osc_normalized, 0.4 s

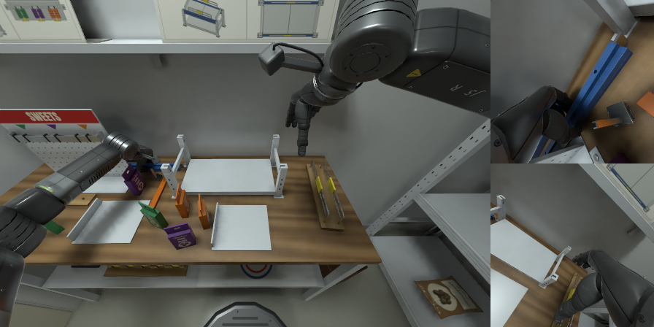R 455 -118 310, 0 0 -100, 100 0 0, 96, tips 15 -12 123, 21 106 124, 4 106 125, -13 107 122, -28 104 102. L 648 448 19, -1 41 -91, -99 11 6, 28, tips 15 -25 125, 21 -69 126, 4 -68 125, -13 -69 121, -27 -71 109. Base. Head 0 37. Camera 130 1 524, 73 0 -68, 0 -100 0

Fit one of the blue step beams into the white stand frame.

[0.000, 0.000, 0.000, 0.000, 0.000, 0.000, -1.00, 0.000, 0.000, 0.000, 0.000, 0.000, 0.000, 0.000, 0.000, 0.000, 0.000, 0.000, 0.000, 0.000, 0.000, 0.000, 0.000, 0.000, 0.000, 0.000, 0.000, 0.000, 0.81, 0.000, 0.000, 0.000, -0.003, 0.012, 0.000, 0.000, 0.038, 0.001, 0.000, 0.038, 0.000, -0.001, 0.039, 0.000, 0.000, 0.000, 0.000, 0.000, 0.000]
